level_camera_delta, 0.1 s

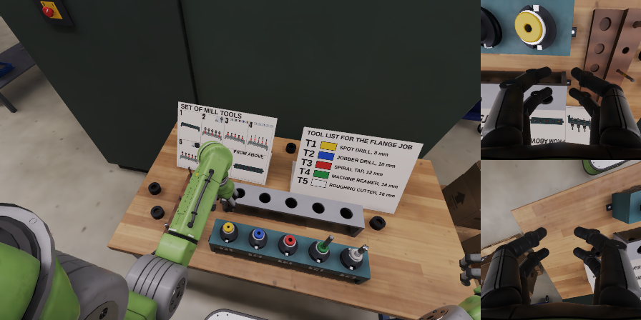R 598 645 122, -1 100 0, -88 -1 48, 40, tips 19 -28 147, 18 28 147, -18 28 146, -18 -28 146. L -65 721 378, 1 100 1, -98 1 21, 28, tips 19 22 147, 18 -22 147, -18 -22 147, -18 22 147. Base. Camera 884, 0 79 62, 100 0 0

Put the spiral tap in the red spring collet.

R500500500500500500501t500499499i500500500m500500500 L445505490500500501499t500501500i500499500m500499500r500500500 B500500500
